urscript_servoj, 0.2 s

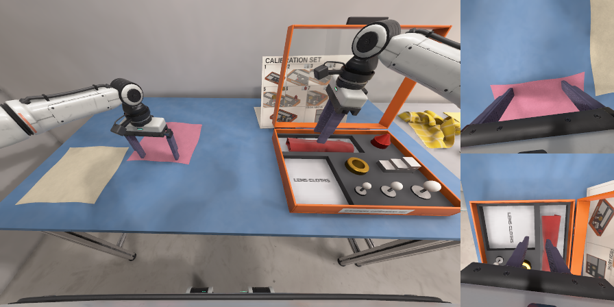R joints 92 46 -81 79 89 -100 -46, 540 -302 133, 1 0 -100, 98 -19 1, 45. L joints 87 41 -96 75 90 -82 -150, 552 280 13, 0 0 -100, 7 100 0, 128. Torso joints 343. Base. Head 0 48. Camera 149 0 470, 67 0 -74, 0 -100 0
servoj([1.6068, 0.7947, -1.4191, 1.3795, 1.5576, -1.7432, -0.7993]) # right
rq_move(166) # right
servoj([1.5272, 0.7199, -1.6795, 1.3160, 1.5751, -1.4317, -2.6164]) # left
rq_move(0) # left
set_torso([0.343])
set_base([0.000, 0.000, 0.0000])
set_head([-0.0014, 0.8364])

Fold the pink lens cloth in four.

servoj([1.6211, 0.7992, -1.4336, 1.4312, 1.5815, -1.7485, -0.7188]) # right
rq_move(170) # right
servoj([1.5231, 0.7195, -1.6803, 1.3158, 1.5730, -1.4268, -2.6151]) # left
set_torso([0.344])
set_base([0.000, 0.000, 0.0004])
